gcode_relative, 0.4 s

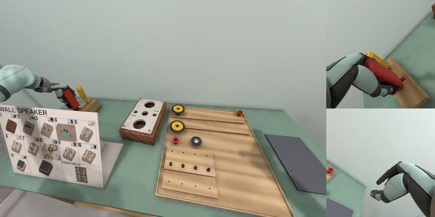R 519 -473 316, 34 -6 -94, 92 -18 34, 9, tips 13 24 104, 13 55 106, 5 37 62. L 605 581 172, 0 0 -100, -100 -2 0, 36, tips 13 -15 104, 18 -64 105, 3 -64 105. Base. Head 9 29. Camera 206 14 522, 73 13 -67, 15 -99 -4

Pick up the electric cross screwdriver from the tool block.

T1 G91 G1 X0.3 Y0.4 Z0.0 A0.0 B0.0 C0.0 S9.4
T2 G91 G1 X0.2 Y1.0 Z25.2 A0.0 B0.0 C0.0 S21.4
T2 M100 (thumb) 0.1 -2.7 -1.1
T2 M100 (index) -0.7 2.7 -0.2
T2 M100 (middle) -0.1 2.2 0.1
